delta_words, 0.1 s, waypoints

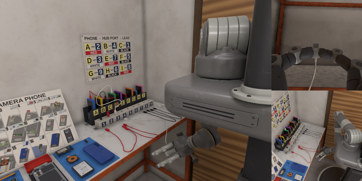R 157 594 825, -56 62 56, -72 -2 -70, 9, tips 0 -18 158, 30 126 156, 0 13 159, -30 122 159. Base. Camera 1267, -1 27 96, 100 4 0

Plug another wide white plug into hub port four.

R left 4 down 33 away 3 tipaway 0 close 9t500513491i500502498m500480488r500500500 B500500500
